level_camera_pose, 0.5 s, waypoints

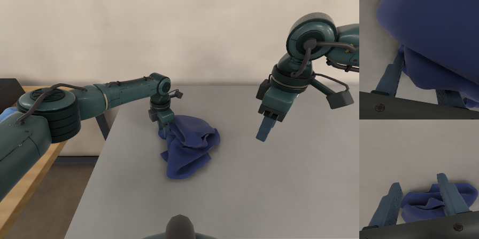R 210 291 298, 0 100 1, -64 1 -77, 50. L -62 483 483, 2 100 0, 50 -1 -87, 42. Base. Head 0 41. Camera 674, 0 66 75, 100 0 0
R552573325500600501436501423050 L484621371502600500550499413042 B500500500 E500500

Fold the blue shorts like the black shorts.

L484622371501600500550499413022
